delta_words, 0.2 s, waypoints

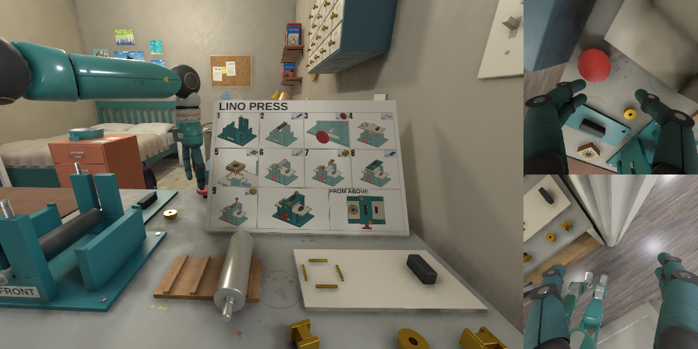R 290 60 -20, 19 94 28, 83 0 -56, 126, tips 0 -75 146, 12 74 147, -12 74 147. L -170 197 550, 3 100 1, 47 -1 -88, 70, tips 0 44 146, 12 -43 147, -12 -43 147. Base. Head 46 19. Camera 268, 0 32 95, 100 0 0

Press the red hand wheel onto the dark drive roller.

R right 0i500500500m500500500 L right 2 up 1 away 17 tipaway 1 tipright 2 open 1t500501499i500500500 B500500500 E499500
